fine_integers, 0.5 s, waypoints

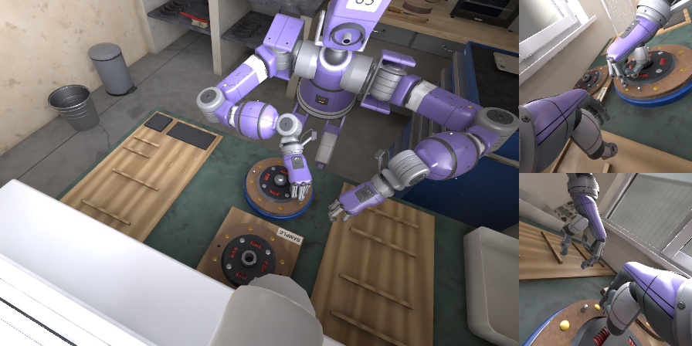R 520 57 60, 30 20 -93, 78 51 36, 0, tips 21 44 80, 17 49 125, 6 44 74, -10 40 66. L 522 188 72, 0 0 -100, -69 72 0, 43, tips 14 -18 124, 23 -75 126, 6 -76 126, -10 -40 66. Base. Camera 960 51 730, -57 -17 -80, -38 92 7
51957,5706,6015,13904,25788,4833,0,2083,4418,8038,1698,4896,12490,605,4364,7427,-1016,4027,6641,52232,18800,7162,-11734,29137,53,4264,1442,-1800,12428,2333,-7543,12561,632,-7585,12568,-1008,-4030,6601,0,0,0

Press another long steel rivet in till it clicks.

52155,1566,6631,14060,25672,4802,0,2080,4430,8044,1742,4764,12413,594,4327,7398,-989,3971,6703,52172,18797,7244,-11731,29125,49,4316,1450,-1831,12434,2330,-7599,12560,630,-7590,12564,-1007,-4030,6611,13,5,-1
